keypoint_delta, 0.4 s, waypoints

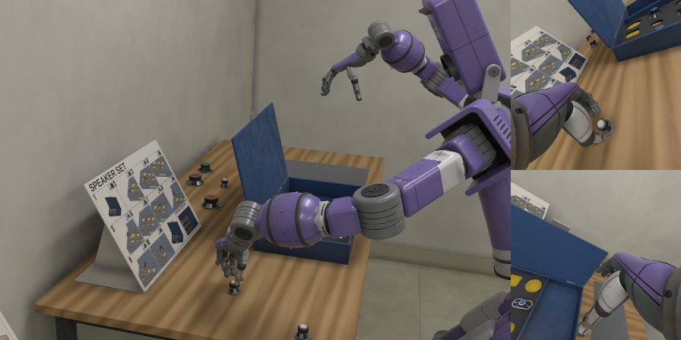R 289 375 1874, 0 100 0, -86 0 50, 96, tips 15 -12 123, 21 106 124, 4 106 125, -13 107 122. L -21 727 1313, 0 100 0, 41 0 -91, 36, tips 14 -21 124, 24 -73 125, 7 -73 125, -10 -40 66. Base. Camera 771, 1 32 95, 100 -4 0

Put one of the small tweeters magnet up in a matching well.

R500500500 L500517500487500530514501470t501486500i500514500m500514500r500500500
